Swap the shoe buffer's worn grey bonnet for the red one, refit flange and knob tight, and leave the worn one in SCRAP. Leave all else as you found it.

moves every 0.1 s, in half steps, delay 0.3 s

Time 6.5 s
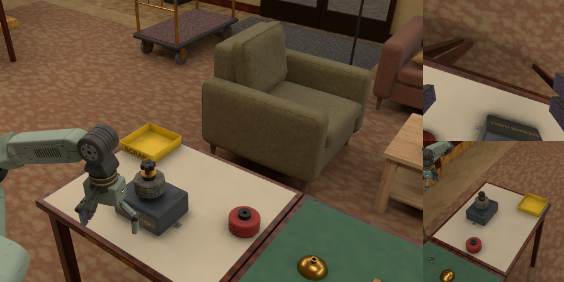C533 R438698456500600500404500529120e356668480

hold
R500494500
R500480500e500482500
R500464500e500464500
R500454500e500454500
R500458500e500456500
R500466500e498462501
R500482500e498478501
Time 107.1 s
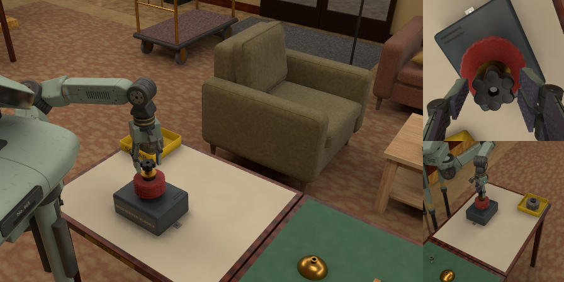C533 R450708538500600500414500449058e363664556

R500500500500392500500e500500500
R500500500500392500500e502506503
R500500500500390500500e499498498
R500500500500390500500e498496497
R500500500500390500500e501502502
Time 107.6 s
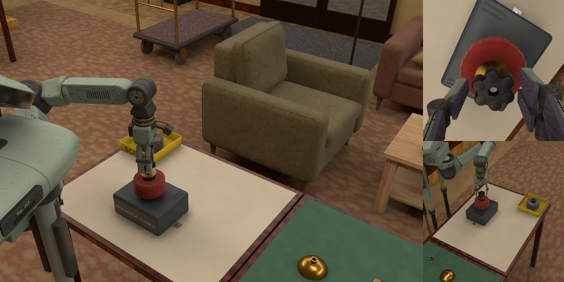C533 R450708538500600500487500401058e363663556

R500500500500390500500e502508506
R500500500500390500500e499496498
R500500500500390500500e498496497
R500500500500390500500e500502500
R500500500500390500500e501504502
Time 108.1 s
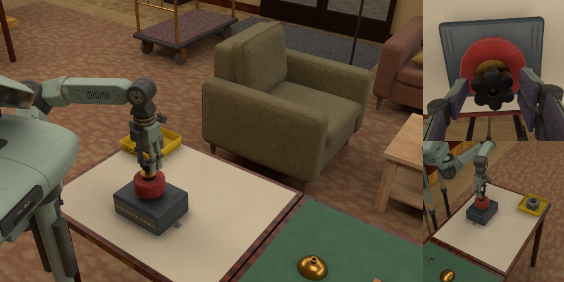C533 R450708538500600500583500444058e363664557

R500500500500400500500e502506503
R500500500500436500500
R500500500500474500500
hold
hold
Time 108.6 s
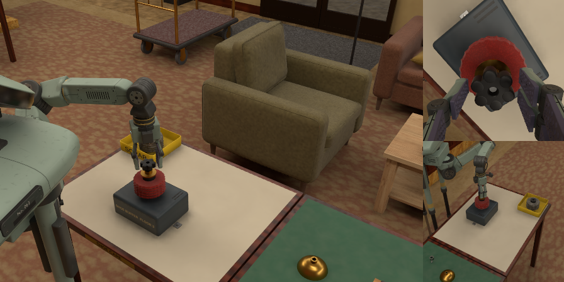C533 R450708538500600500592500538058e363664556

R500500500500500500460
R500500500500500500460
R500500500500500500460
R500500500500500500460
R500500500500500500460
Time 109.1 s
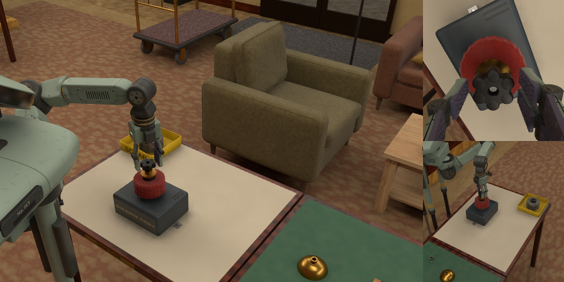C533 R450708538500600500587500549058e363663556

R501500502500500500490
R501500502500508500490
R500500500500546500490e509530518
R500500500500586500500
R500500500500604500500
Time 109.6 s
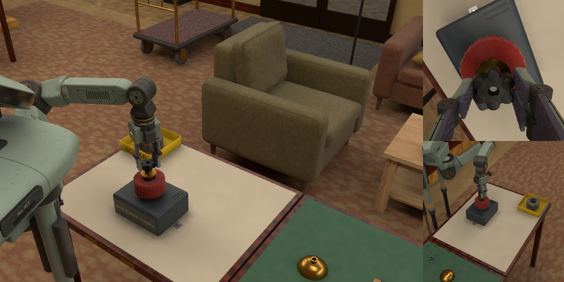C533 R450708538500600500587500549044e363663556

R501500502500608500500e510528513
R501500502500608500500e499498498
R501500502500610500500e499498498
R501500502500610500500e501502502
R501500502500608500500e503500500
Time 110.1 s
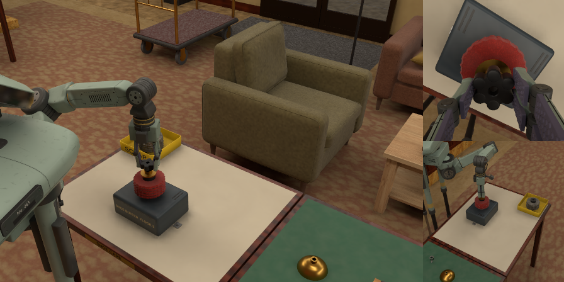C533 R450708538500600500598500479044e366672561

R501500502500608500500e500498500
R501500502500608500500e499498498
R501500502500608500500e499496498
R501500502500608500500e500498500
R500500500500610500500e500498500
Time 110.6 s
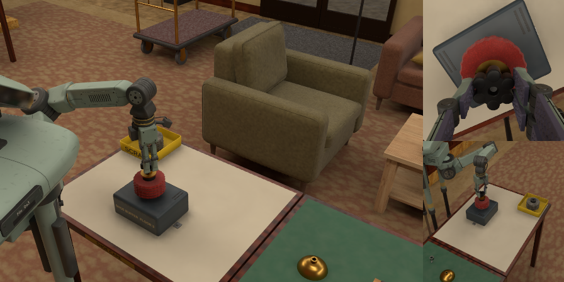C533 R450708538500600500543500410044e366672561

R500500500500612500500e499498498
R500500500500610500500e504506502
R500500500500610500500e501502502
R500500500500610500500e498492497
R500500500500608500500e500500500
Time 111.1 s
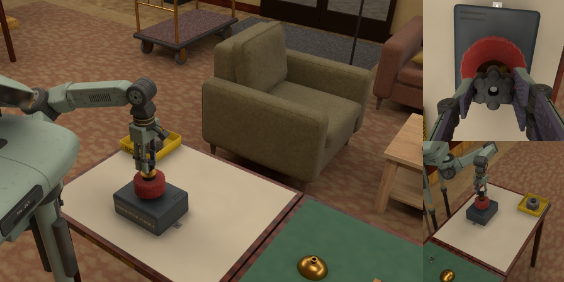C533 R450709538500600500439500421044e366672561

R500500500500610500500e500500500
R500500500500612500500e498494497
R500500500500610500500e500500500
R500500500500608500500e500500500
R500500500500608500500e502506503
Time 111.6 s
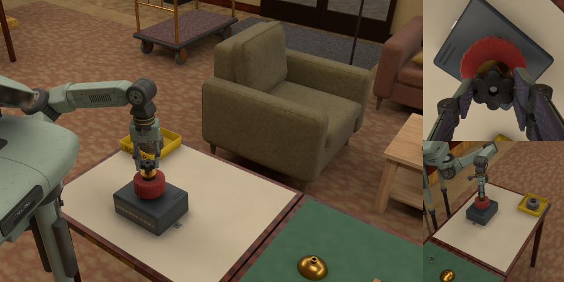C533 R450709538500600500400500499044e366672561

R500500500500610500500e502506503
R500500500500612500500e510522510
R500500500500602500500e504510505
R500500500500566500500e499496498
R500500500500524500500
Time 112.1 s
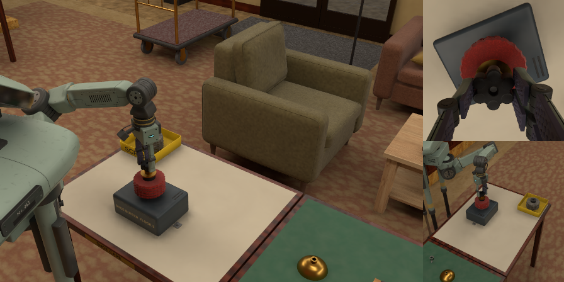C533 R450709538500600500455500589044e366673561

hold
hold
R500500500500500500514
hold
hold
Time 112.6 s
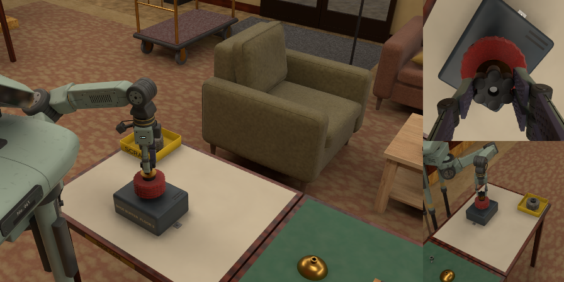C533 R450709538500600500502500600044e367674561

hold
R500500500500492500500
R500500500500454500500
R500500500500414500500
R500500500500394500500e478440469
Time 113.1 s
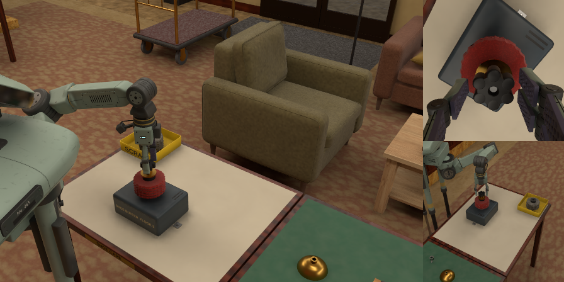C533 R450709538500600500502500600058e367674562

R500500500500394500500e484458477
R500498500500392500500e491482489
R501500502500390500500e496496498
R500500500500390500500e497500500
R500500500502390499500e497500500
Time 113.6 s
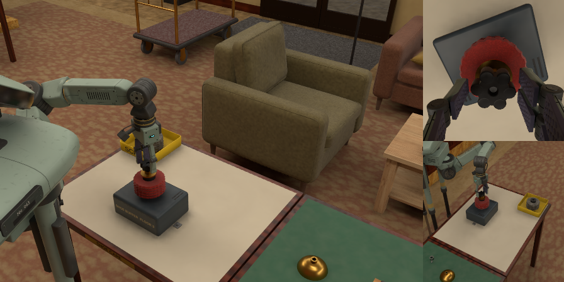C533 R450709538500600500436500577058e363664557

R500500500502392499500e498502501
R500500500500390500500e501508504
R500500500500392500500e500500500
R500500500500392500500e496496498
R500500500500390500500e498502501
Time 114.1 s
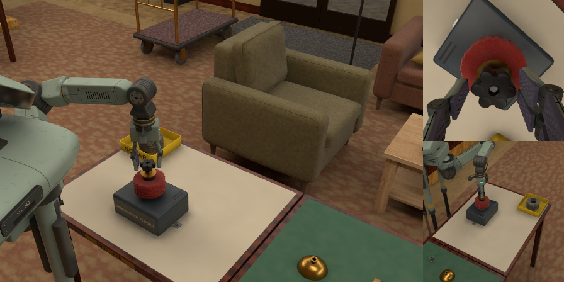C533 R450709538500600500400500496058e363663556

R500500500500390500500e501508504
R500500500500392500500e499498498
R500500500500392500500e497498500
R500500500500392500500e498502501
R500500500500390500500e498502501
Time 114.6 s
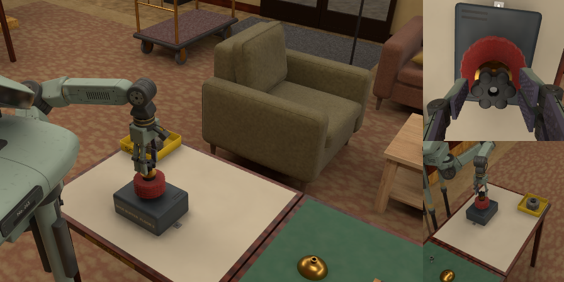C533 R450709538500600500450500413058e363664556

R500500500500388500500e498502501
R500500500500392500500e500500500
R500500500500390500500e499498498
R500500500500390500500e499498498
R500500500500390500500e501506504
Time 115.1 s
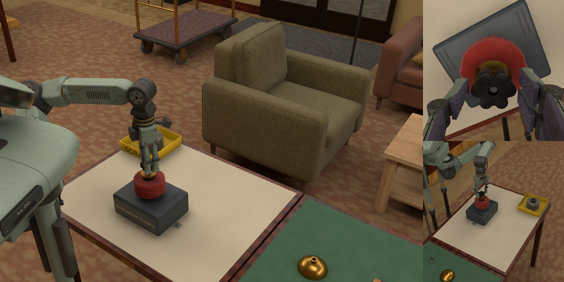C533 R450709538500600500546500411058e363664556

R500500500500390500500e500498500
R500500500500392500500e499496498
R500500500500398500500e502506503
R500500500500434500500e505514506
hold
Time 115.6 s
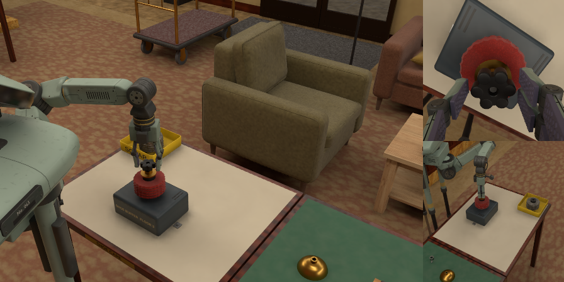C533 R450709538500600500600500501058e363664556

R500500500500496500500
hold
R500500500500500500460
R500500500500500500460
R500500500500500500460
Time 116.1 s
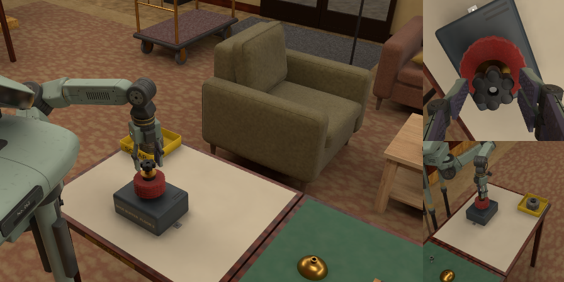C533 R450709538500600500587500549058e363665557

R500500500500500500460
R500500500500500500460
R500500500500500500490
R500500500500508500490
R500500500500546500490
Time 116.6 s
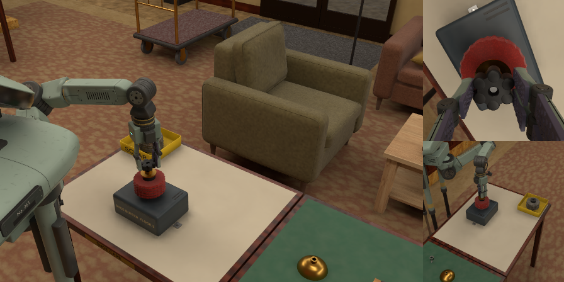C533 R450709538500600500587500549044e363665557

R500500500500586500500
R500500500500606500500e516538520
R500500500500610500500e511528514
R500500500500610500500e502506503
R500500500500610500500e498494497
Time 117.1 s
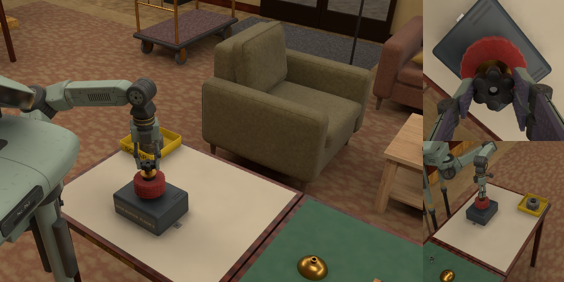C533 R450709538500600500598500519044e364669559

R500500500500610500500e500500500
R500500500500608500500e500500500
R500500500500610500500e502506503
R500500500500608500500e501504502
R500500500500610500500e498494497
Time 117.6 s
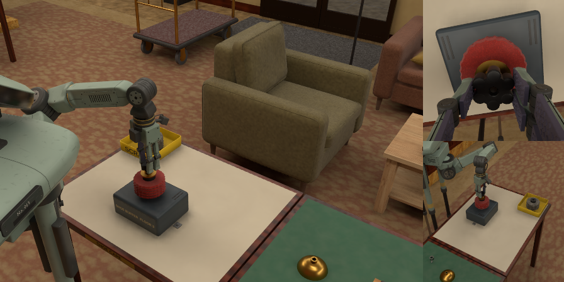C533 R450709538500600500561500420044e366672561

R500500500500610500500e497500500
R500500500500608500500e498502501
R500500500500612500500e496494498
R500500500500612500500e498500501
R500500500500610500500e501504502
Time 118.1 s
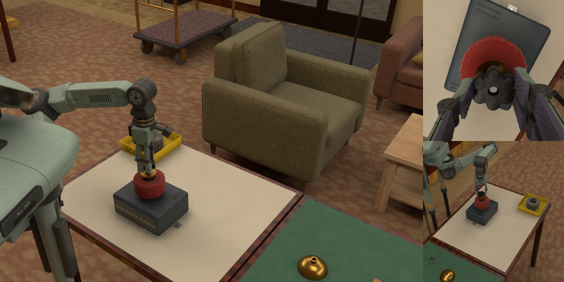C533 R450709538500600500466500406044e366672561

R500500500500610500500e500502500
R500500500500608500500e500500500
R500500500500612500500e500500500
R500500500500610500500e499498498
R500500500500608500500e499498498
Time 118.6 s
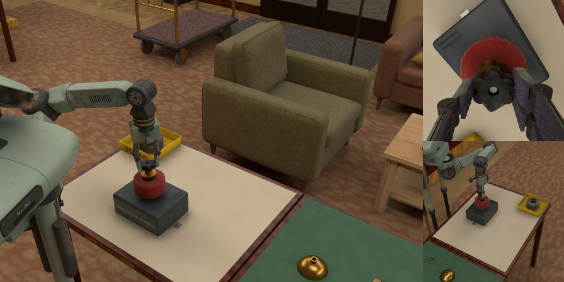C533 R450709538500600500402500479044e366672561

R500500500500612500500e500498500
R500500500500612500500e500498500
R500500500500608500500e505508503
R500500500500608500500e509520508
R500500500500604500500e507512505
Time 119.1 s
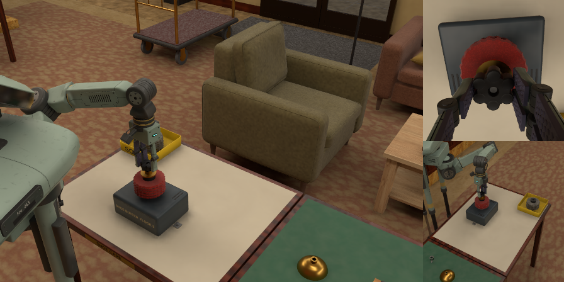C533 R450709538500600500431500572044e366672561

R500500500500566500500
hold
hold
hold
R500500500500500500513
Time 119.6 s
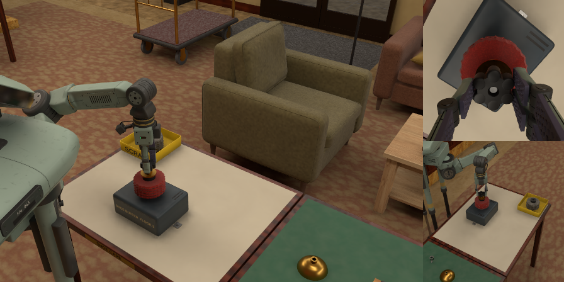C533 R450709538500600500502500600044e367675562

hold
hold
hold
hold
hold
R500500500500476500500
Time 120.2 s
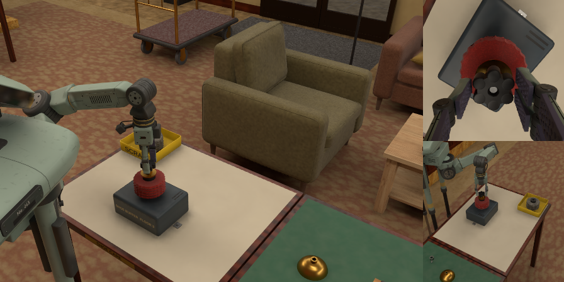C533 R450709538500600500502500600050e367675562

R500500500500434500500e485460481
R500500500500402500500
R500498500500392500500
R500500500500392500500e490470485
R500500500500392500500e495488494
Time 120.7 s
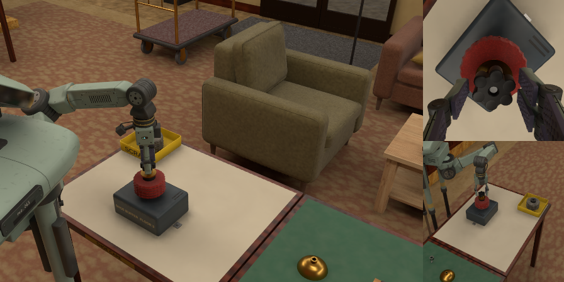C533 R450709538500600500489500599057e365671560

R501500502500392500500e496496498
R500500500500390500500e500500500
R500500500500390500500e500500500
R500500500500390500500e499498498
R500500500500392500500e498502501
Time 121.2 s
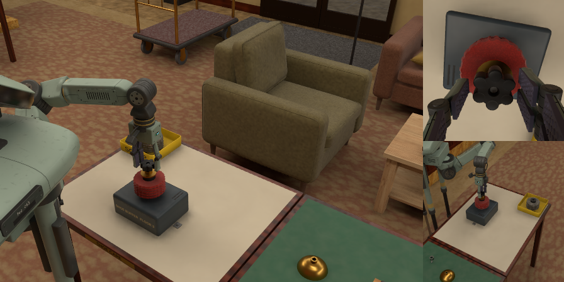C533 R450709538500600500407500536057e363663556

R500500500500392500500e502510506
R500500500500390500500e497498500
R500500500500392500500e498496497
R500500500500392500500e498504501
R500500500500390500500e501508504
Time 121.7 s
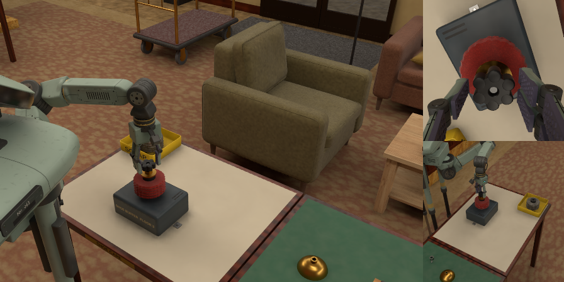C533 R450709538500600500414500449057e363664557

R501500502500392500500e497498500
R500500500500392500500e499498498
R500500500500390500500e500500500
R500500500500388500500e498502501
R500500500500392500500e501504502
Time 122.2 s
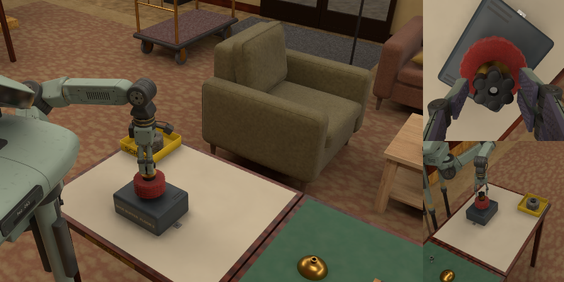C533 R450709538500600500507500400057e363664556

R500500500500392500500e500500500
R500500500500392500500e499496498
R500500500500390500500e500500500
R500500500500388500500e499498498
R500500500500392500500e500496497
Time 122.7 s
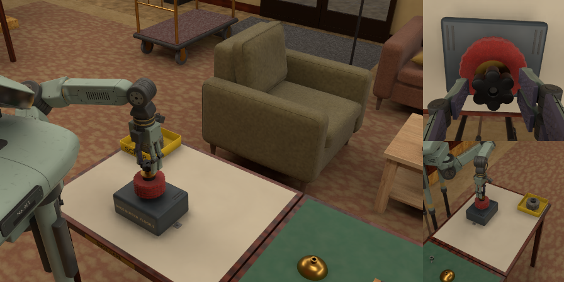C533 R450709538500600500588499453057e363664556

R498500501500416500500e500500500
R500500500500458500500
R500500500
hold
hold
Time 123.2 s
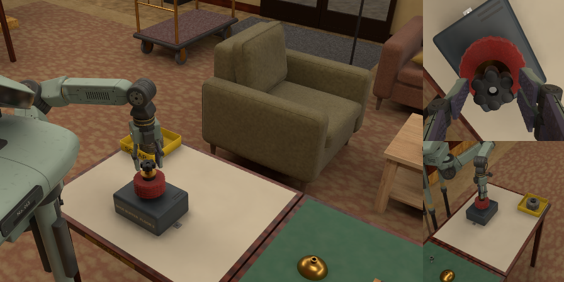C533 R450709538500600500590500544057e362663556

R500500500500500500460
R500500500500500500460
R500500500500500500460
R500500500500500500460
R500500500500500500460
R500500500500500500490
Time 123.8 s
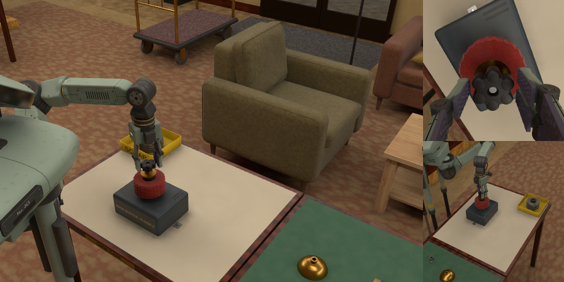C533 R450709538500600500587500549050e362663556

R500500500500500500490
R500500500500500500490
R500500500500522500500
R500500500500564500500e513538520
R500500500500592500500
